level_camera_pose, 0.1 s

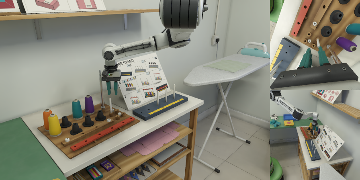R -130 444 1071, 0 100 0, -100 1 6, 26. Base. Camera 1396, -1 38 93, 100 2 0
R467611518500600500400501506026 B500500500

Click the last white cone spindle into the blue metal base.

R464612517500600500400500506026
